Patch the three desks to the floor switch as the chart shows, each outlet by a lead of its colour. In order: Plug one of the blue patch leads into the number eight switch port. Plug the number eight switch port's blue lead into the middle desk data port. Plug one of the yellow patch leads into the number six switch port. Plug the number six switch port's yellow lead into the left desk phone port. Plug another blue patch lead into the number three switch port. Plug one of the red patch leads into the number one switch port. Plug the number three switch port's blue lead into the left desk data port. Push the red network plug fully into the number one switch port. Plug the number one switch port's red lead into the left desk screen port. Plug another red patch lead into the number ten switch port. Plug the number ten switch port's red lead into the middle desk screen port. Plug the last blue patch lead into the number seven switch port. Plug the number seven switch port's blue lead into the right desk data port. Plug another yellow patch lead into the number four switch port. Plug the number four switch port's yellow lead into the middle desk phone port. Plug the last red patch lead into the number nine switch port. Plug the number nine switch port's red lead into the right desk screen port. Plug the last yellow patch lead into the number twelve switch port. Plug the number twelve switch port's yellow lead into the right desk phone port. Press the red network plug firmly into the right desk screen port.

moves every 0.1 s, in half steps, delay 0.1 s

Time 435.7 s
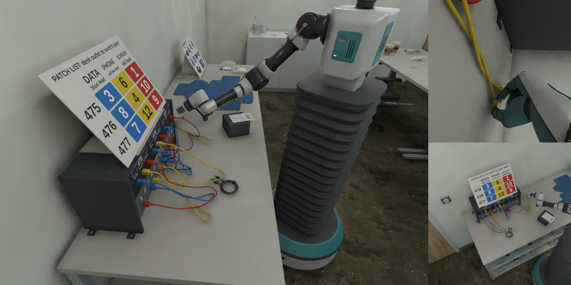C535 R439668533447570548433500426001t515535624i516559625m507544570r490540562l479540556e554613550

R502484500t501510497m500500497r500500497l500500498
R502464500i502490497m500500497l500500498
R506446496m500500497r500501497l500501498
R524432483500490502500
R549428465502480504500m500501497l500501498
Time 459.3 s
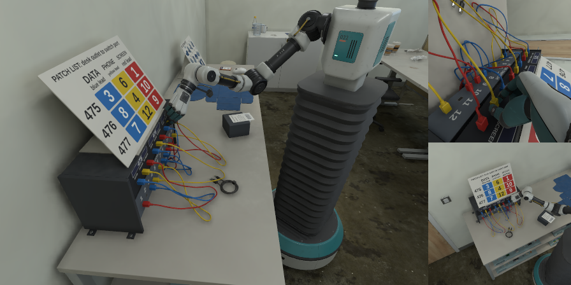C535 R453625463432573501512513402000t522537623i516559625m507545563r490543556l478542551e545606523

R522500496486522508500
R534502495482528508500t501498500i501502500
R536500495482526508500t501499500i500502500
R526498497488518506500
Rt497498500m500500502r500499502l500499501
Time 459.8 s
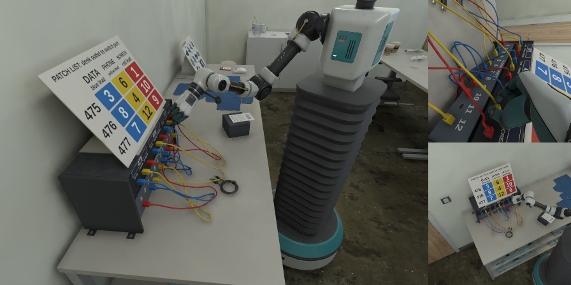C535 R458626462429570505494501400004t523535623i516562626m507545563r490543556l478542551e553614525

Rt495497501m500499507r500498506l501498505
R500498500t493501501i500494499m499499511r500497510l501497509
Rt495501501i500493500
Rt497503501m500500505
Rt499504500i501495500
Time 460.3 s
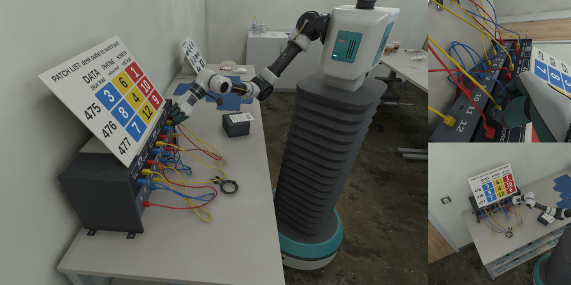C535 R458626462429570506492500400002t516534624i516558626m506544574r490540565l478539559e555615525

Rt500505500i501494499
Rt500505500
Rt501505498i501493498
Rt502516494i503483494m500500497r500500498l501500498
Rt503525489i505474488r500500497
Rt503527489i505472487m500500497l501500497
Rm500500497r500500497l501500497
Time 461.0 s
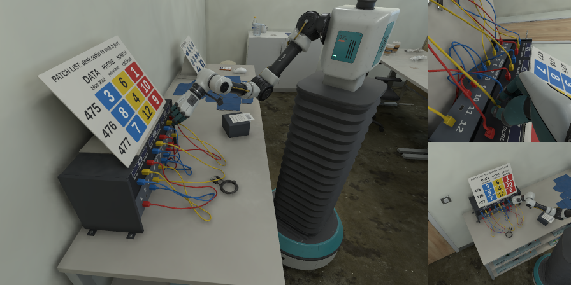C535 R458626462429570506492500400000t515538624i517554626m506544572r490540564l479539558e555615525

Rm500500497r500500497
Rm500500497l501500498
Rt503527488m500500497r500501497l500500498
hold
Rm500500497r500501497l500500498
hold
R504496498m500500497r500501498l500501498
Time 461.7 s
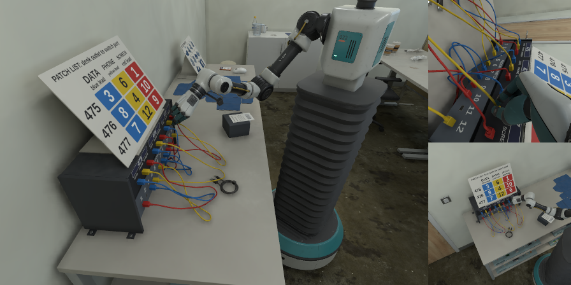C535 R458626462429570506492500400000t515538624i516553626m507544566r490541558l479539553e555615525

R502496498
R500494500
R496494502m500501499r500501499l500501499
R492496504500498502500
R488496504500496502500
R486496506500494502500
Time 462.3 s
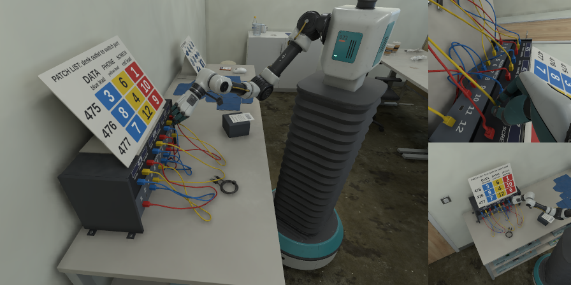C535 R458625462429570505493500400000t515538625i516553626m507545563r490542556l478541551e554614525

R482496506500494500500
R480498506
R480498506502498502500
R482498506
R482498504
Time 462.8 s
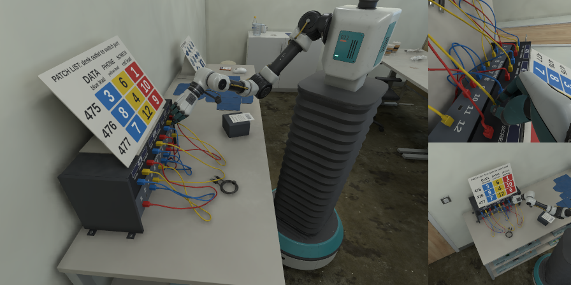C535 R457625462429571502497500400000t518539624i516554626m507545563r490542556l478541551e552613526

hold
R480500502
R480502502
hold
R480502504
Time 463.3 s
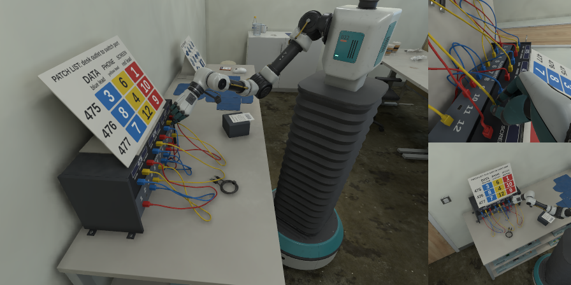C535 R457625462429570502497500400000t519538624i516554626m507545563r490542556l478541551e552613526

R484502504500502502500
R492500502500506502500
R494500502
hold
R494500502
hold
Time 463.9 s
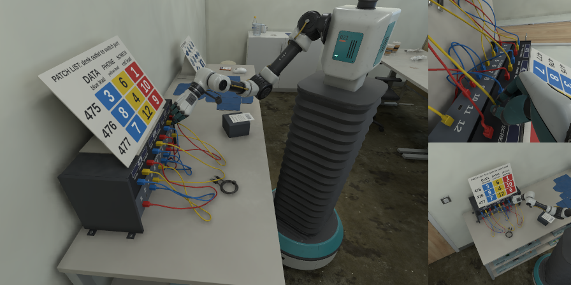C535 R457625462429570503495499400000t518538624i516554626m507545563r490542556l478541551e553614526

hold
R496498500t500523490i505476488m500500501l500501501
R500496500500500500500t498510496i502490495m500499505r500498502l501499503
R502494500t497494499i499508499m500498508r500499505l501498506
R504494500t497496500i499506500m500499506r500498509l500499504
R510490498t497485500i499515499l500499503
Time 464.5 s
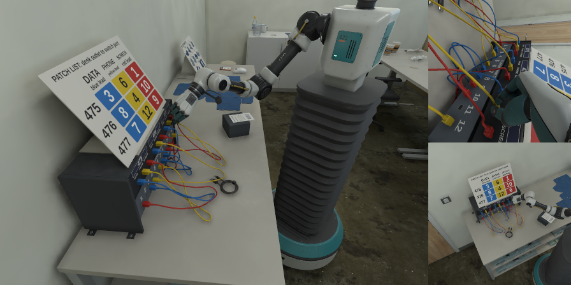C535 R457625462429570503495500400000t517536624i516557625m507543569r490541560l479539555e553614526

R520488498i499514500m500500502r500500504l500500502
R532480501500494500500t500492500i500508500m500500502r500500502
R540474505500484500500m500500502l501500502
R534476509500474502500m500500502
R526484511500466502500t500501500i500499500m500500502
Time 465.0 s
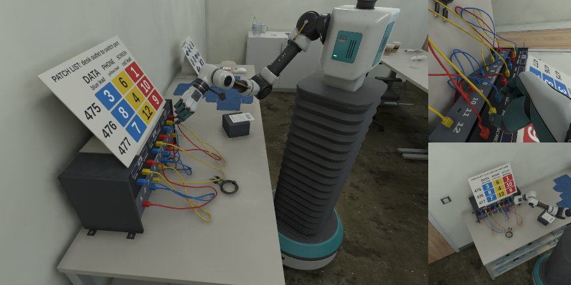C535 R463621462429570498502500400017t515524624i515570625m507543572r490540566l479539558e554615529

R520490510502462500500l500500501
R518494510502462500500
R516496508502462500500
R516496510502462498500
R514494512502460498500
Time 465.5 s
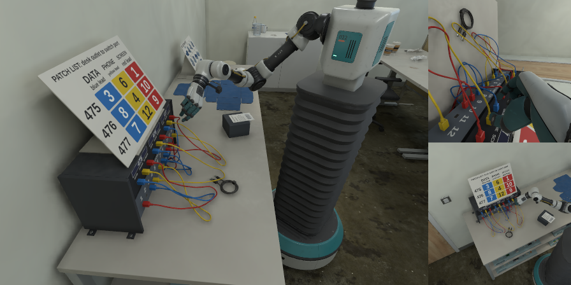C535 R468620464432570476534501406016t515525624i515569625m507543574r490540566l479539560e549610543

R512490514500462498500
R510486514498466500500
R510486512496472500500
R508490506496484500500
R504494502498494498500
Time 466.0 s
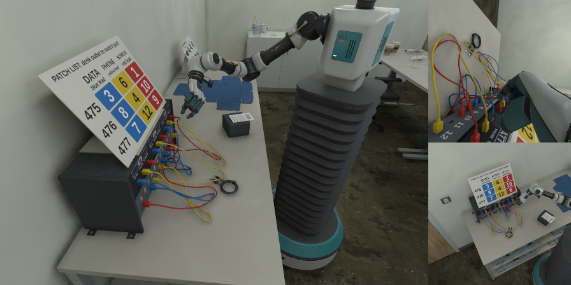C535 R470618467442569457560501420016t515525624i515569625m507543574r490540566l479539560e543601553

hold
hold
hold
R502496498502504500500t500502500i500497500
R502494498502510500500t501510498i501490498m500500498r500501498l500500498
R500490498502518500500t500504499i500496499m500501500r500500499l501500500
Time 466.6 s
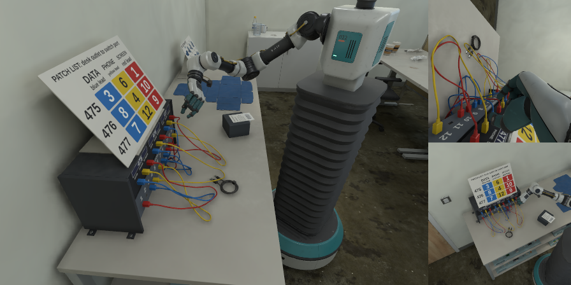C535 R470618467443570457560500420016t515525624i516569625m507543574r490540566l479539560e542601553

R498488498502524500500t501512497i501488497m500500498r500501498l500500498
R496488498502532500500t499496501i499504501m499500502r500500501l500500501
R498488500502536502500
R498486504500540502500
R498486506500540502500
